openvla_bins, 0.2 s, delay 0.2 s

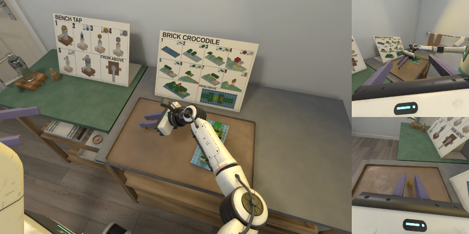R -130 17 784, -74 8 67, 41 -73 55, 29. L -420 20 526, 96 -17 20, 26 56 -78, 128. Base. Camera 692, -1 -60 -80

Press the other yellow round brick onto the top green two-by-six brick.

129 135 137 128 128 128 58 128 128 128 128 128 128 255 128 128 128
